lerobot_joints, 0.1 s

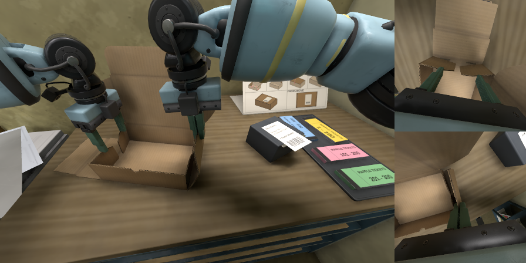R joints 145 8 -89 83 -71 105 -95, 491 -10 136, -3 -14 -99, -15 -98 15, 2. L joints 147 44 -101 97 -75 92 -49, 540 234 84, 1 0 -100, 98 -21 1, 76. Torso joints 284. Base. Head -1 40. Camera 235 -2 354, 77 -1 -64, -2 -100 0
{"right_j1.pos": 145.2, "right_j2.pos": 7.9, "right_j3.pos": -88.6, "right_j4.pos": 82.5, "right_j5.pos": -70.7, "right_j6.pos": 105.0, "right_j7.pos": -95.3, "right_grip.pos": 2, "left_j1.pos": 146.6, "left_j2.pos": 43.5, "left_j3.pos": -101.0, "left_j4.pos": 97.3, "left_j5.pos": -74.5, "left_j6.pos": 91.9, "left_j7.pos": -49.4, "left_grip.pos": 69, "t1.pos": 283.6, "forward.pos": 0.0, "left.pos": 0.0, "turn_left.pos": 0.0, "pan.pos": -1.0, "tilt.pos": 39.8}

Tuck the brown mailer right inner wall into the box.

{"right_j1.pos": 144.9, "right_j2.pos": 7.9, "right_j3.pos": -88.6, "right_j4.pos": 82.7, "right_j5.pos": -71.2, "right_j6.pos": 103.8, "right_j7.pos": -94.7, "right_grip.pos": 0, "left_j1.pos": 146.1, "left_j2.pos": 43.6, "left_j3.pos": -101.2, "left_j4.pos": 97.3, "left_j5.pos": -74.6, "left_j6.pos": 91.6, "left_j7.pos": -49.6, "left_grip.pos": 69, "t1.pos": 283.3, "forward.pos": -0.1, "left.pos": 0.0, "turn_left.pos": 0.0, "pan.pos": -1.0, "tilt.pos": 39.7}
